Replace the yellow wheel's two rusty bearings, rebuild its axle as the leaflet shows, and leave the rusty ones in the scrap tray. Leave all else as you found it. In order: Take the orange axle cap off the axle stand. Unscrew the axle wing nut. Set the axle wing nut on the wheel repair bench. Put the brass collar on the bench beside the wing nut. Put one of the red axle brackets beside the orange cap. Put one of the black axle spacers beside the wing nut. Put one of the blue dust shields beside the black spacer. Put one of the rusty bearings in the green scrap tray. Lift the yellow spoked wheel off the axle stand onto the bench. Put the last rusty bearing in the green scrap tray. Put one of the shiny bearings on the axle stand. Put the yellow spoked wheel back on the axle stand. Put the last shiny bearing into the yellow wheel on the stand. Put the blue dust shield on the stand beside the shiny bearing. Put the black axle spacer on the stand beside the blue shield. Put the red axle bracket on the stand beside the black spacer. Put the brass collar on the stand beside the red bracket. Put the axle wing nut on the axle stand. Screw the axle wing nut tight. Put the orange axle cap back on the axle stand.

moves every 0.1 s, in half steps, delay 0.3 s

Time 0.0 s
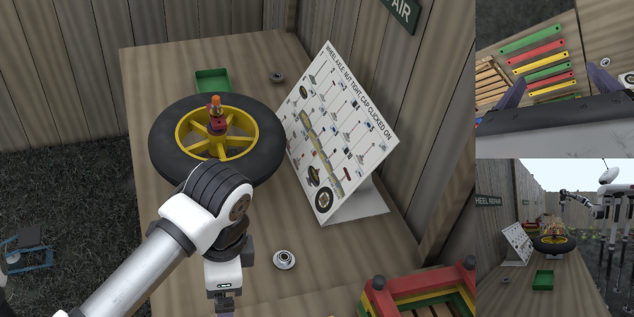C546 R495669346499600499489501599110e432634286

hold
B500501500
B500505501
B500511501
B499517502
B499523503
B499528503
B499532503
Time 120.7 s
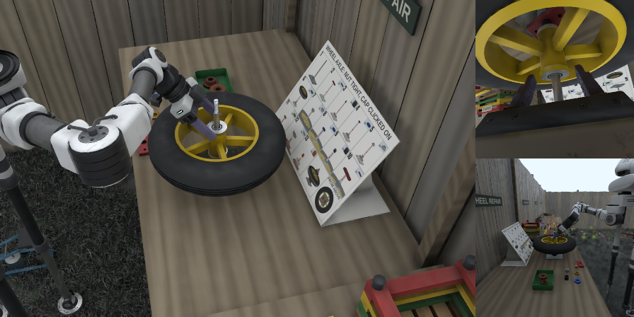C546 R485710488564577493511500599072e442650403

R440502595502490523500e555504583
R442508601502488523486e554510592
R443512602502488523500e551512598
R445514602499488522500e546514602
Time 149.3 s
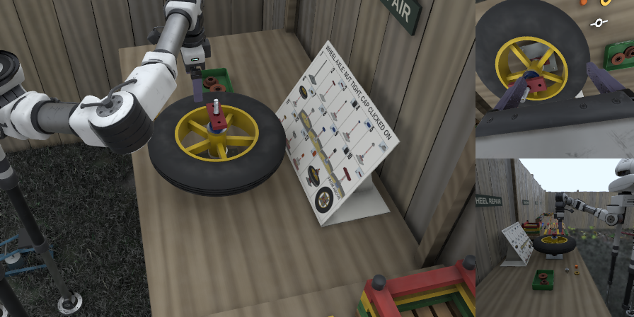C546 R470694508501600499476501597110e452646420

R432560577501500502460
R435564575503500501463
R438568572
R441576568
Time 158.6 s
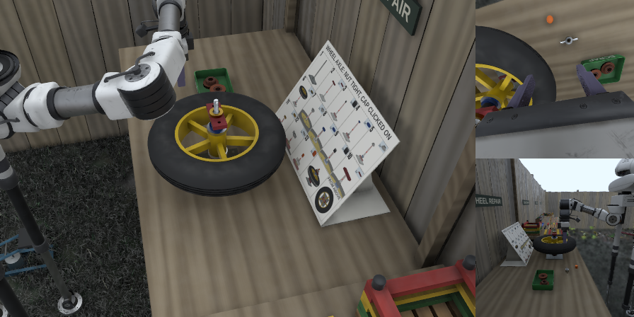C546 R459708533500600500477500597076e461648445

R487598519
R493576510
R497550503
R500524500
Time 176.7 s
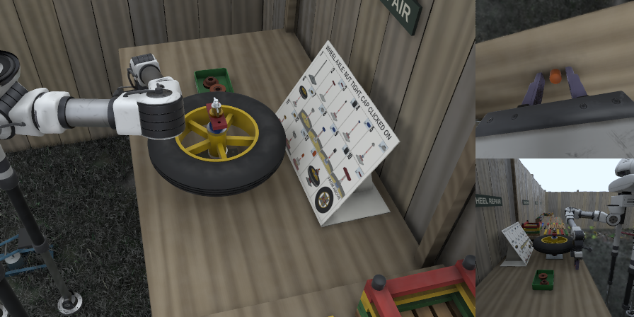C546 R439752526500600500476500597040e463663444

hold
hold
hold
hold
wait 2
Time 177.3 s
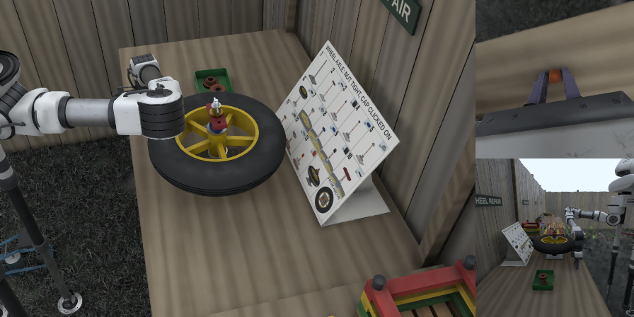C546 R439752526500600500476500597020e463663444

R500482500
R500460500
R502428499
R505404496
R511390491
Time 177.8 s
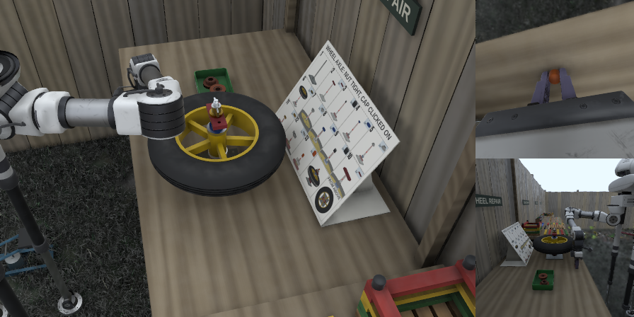C546 R439749526500600500476500597019e463661444

R518388485
R527390477
R535394471
R545400464
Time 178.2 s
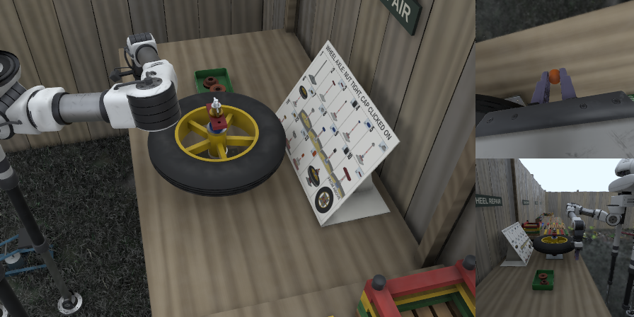C546 R440732525500600500476500597019e461652440

R554406458
R563414450
R569422445
R574434440
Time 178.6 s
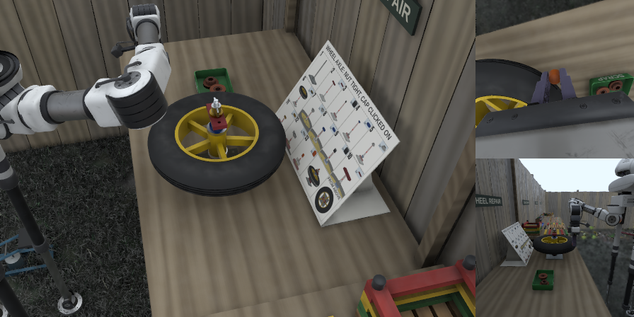C546 R448708519500600500476500597019e453641427

R579444436
R582454433
R585462431
R588476432
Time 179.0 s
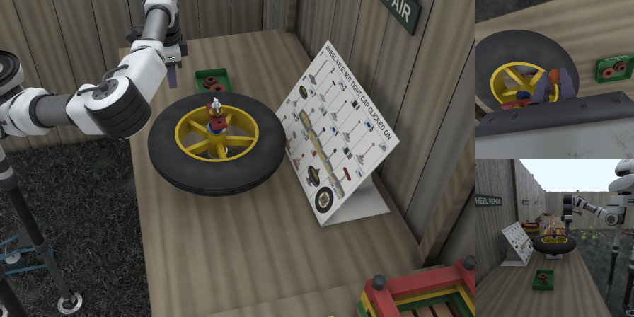C546 R463692507500600500476500597019e448639417

R582486434
R563500450
R541510469
R518510487
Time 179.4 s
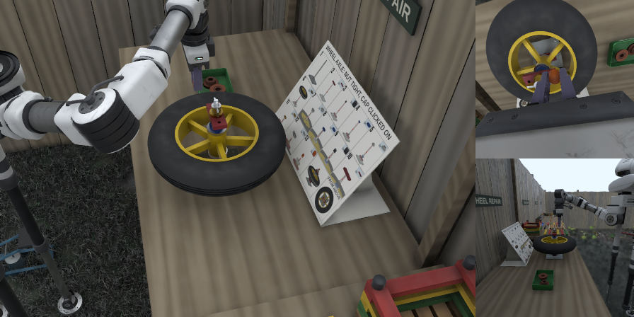C546 R481685493500600500476500597019e445641411

hold
R500500500
hold
R500502500
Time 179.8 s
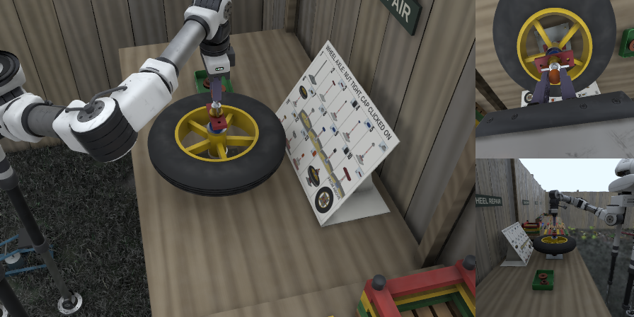C546 R488686487500600500476500597019e445643410

R498508501
R498516501
R498524501
R500526500
R500524500
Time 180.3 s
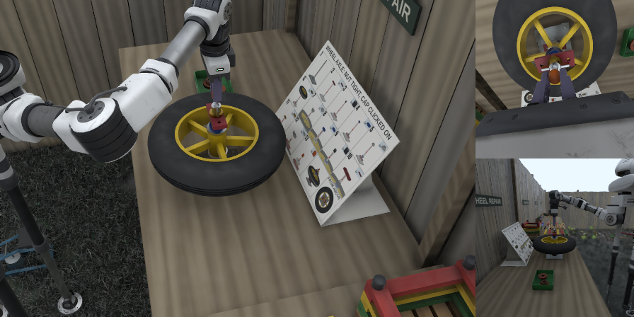C546 R488687487500600500476500597019e445643409

R500522500
R500520500
R500524500
hold
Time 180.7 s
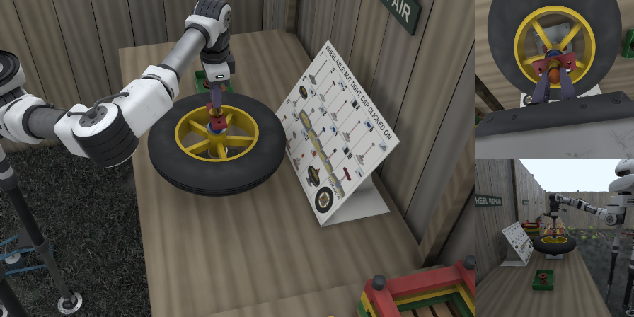C546 R488691487500600500476500597019e445645409

hold
hold
R499508498
R499498498
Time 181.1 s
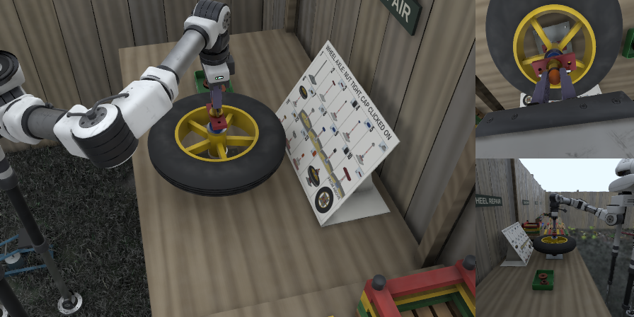C546 R488692487501600500476500597019e445646409

R500496500
hold
hold
hold
R500498500500500500525
